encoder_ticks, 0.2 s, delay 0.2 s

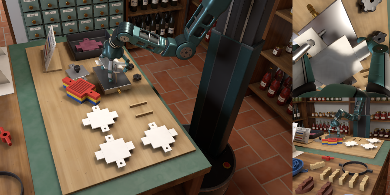R joints 37 17 97 -26 -83 -141, 401 -304 63, 0 1 -100, -17 99 0, 99, tips 0 -62 153, 49 28 153, -48 28 153. Torso joints 742. Base. Camera 1082 557 856, -55 -52 -65, -72 69 6
2472,2244,3147,1753,1102,443,99,0,-62,153,49,28,153,-48,28,153,742,0,0,2048

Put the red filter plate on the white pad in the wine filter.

2472,2240,3143,1752,1109,447,138,0,-76,152,65,38,153,-68,40,151,742,0,0,2048
